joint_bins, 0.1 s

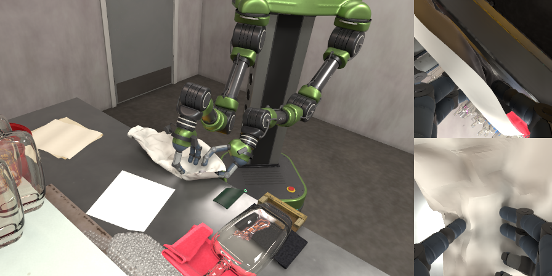R joints 30 36 99 -4 -103 -170, 572 -501 782, -7 13 -99, -75 65 13, 40, tips 0 -29 145, 12 28 146, -12 28 147. L joints -50 46 62 -13 -63 -47, 599 -434 790, 30 -89 -33, 58 45 -68, 19, tips 0 19 145, 12 -18 146, -12 -18 146. Torso joints 335. Camera 1350 -570 1403, -83 13 -55, 11 99 7

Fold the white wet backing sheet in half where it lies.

128 128 128 128 128 128 84 128 128 128 128 128 128 128 128 128 128 126 129 126 134 125 39 128 128 128 128 128 128 128 128 128 128
